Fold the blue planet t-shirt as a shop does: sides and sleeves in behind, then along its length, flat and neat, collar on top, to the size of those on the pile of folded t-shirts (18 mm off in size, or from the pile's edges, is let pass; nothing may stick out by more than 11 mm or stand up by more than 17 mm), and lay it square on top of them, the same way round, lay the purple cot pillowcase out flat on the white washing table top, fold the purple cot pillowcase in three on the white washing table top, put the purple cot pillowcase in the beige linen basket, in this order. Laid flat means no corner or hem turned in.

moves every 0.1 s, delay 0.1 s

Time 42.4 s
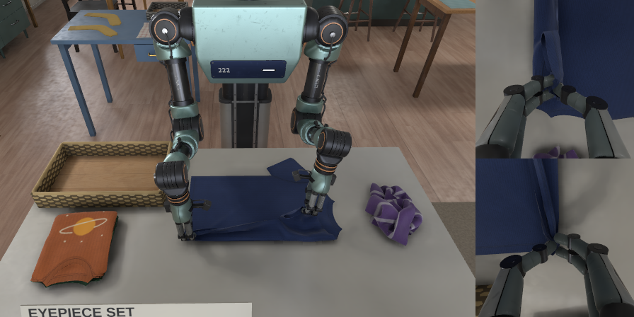C541 R464707404510599498500498400000t500494642i512507645m488508645e458669483 L552696417482597487498513599000t500505642i512496644m488494644e560672498

R501501503501500500500 L500510512503500500500
R500502503 L500510512503500499500
R500502503 L499510511503500499500
L499509511503500499500
R500500503 L500509510
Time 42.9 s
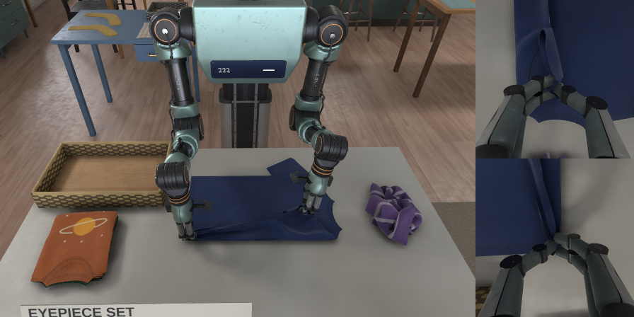C541 R464709405510599499500499400000t500494642i512507645m488508645e458669484 L552702423483598493499507600000t500505642i512496644m488494644e559672502

R500501503501500500500 L500508509502500500500
R500501503 L500507509503501500500
R500501502 L500507509
L500507508502500499500
R500500502 L500506507502500499500
